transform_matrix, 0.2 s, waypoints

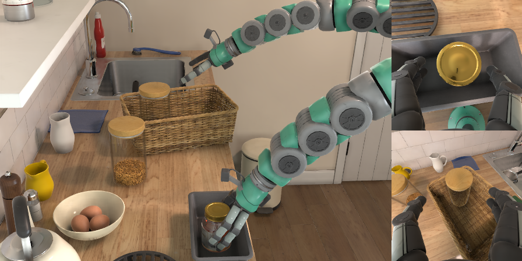R 851 -322 251, 81 -13 -57, -16 -99 0, 119, tips 0 -69 146, 12 67 146, -12 67 147. L 734 169 65, 57 -3 -82, -5 -100 0, 116, tips 0 67 146, 12 -66 146, -12 -66 146. Camera 717 1039 745, 8 -89 -45, -100 -9 0
right matrix: 0.564 -0.156 0.811 0.851 -0.091 -0.988 -0.127 -0.322 0.821 -0.002 -0.571 0.251; gripper: 0.119; thumb: 0.000 -0.069 0.146; index: 0.012 0.067 0.146; middle: -0.012 0.067 0.147
left matrix: 0.820 -0.047 0.571 0.734 -0.037 -0.999 -0.028 0.169 0.572 0.002 -0.820 0.065; gripper: 0.116; thumb: 0.000 0.067 0.146; index: 0.012 -0.066 0.146; middle: -0.012 -0.066 0.146

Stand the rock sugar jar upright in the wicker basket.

right matrix: 0.568 -0.153 0.809 0.870 -0.089 -0.988 -0.125 -0.249 0.818 -0.001 -0.575 0.225; thumb: 0.000 -0.070 0.146; index: 0.012 0.066 0.146; middle: -0.012 0.068 0.147
left matrix: 0.821 -0.040 0.569 0.690 -0.032 -0.999 -0.023 0.171 0.569 0.001 -0.822 0.131; middle: -0.012 -0.065 0.147
